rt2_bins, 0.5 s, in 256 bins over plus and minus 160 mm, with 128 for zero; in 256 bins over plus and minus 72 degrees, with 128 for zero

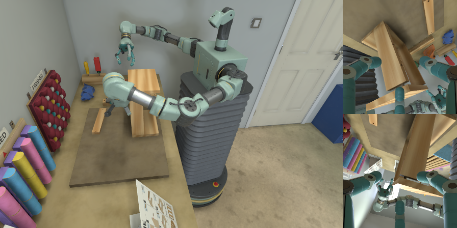R 505 -250 371, 14 78 -61, -95 28 14, 68, tips 0 -43 146, 36 21 147, -35 21 147. L 583 134 333, -15 -59 -79, 96 -27 2, 72, tips 0 46 147, 38 -22 147, -36 -21 147. Base. Camera 650 919 900, -29 -72 -63, -94 32 6

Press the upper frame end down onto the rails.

0 129 161 150 87 134 137 166 128 134 128 123 125 128 133 125 128 110 91 178 164 119 132 161 128 121 128 123 131 128 133 131 128 128 128 128
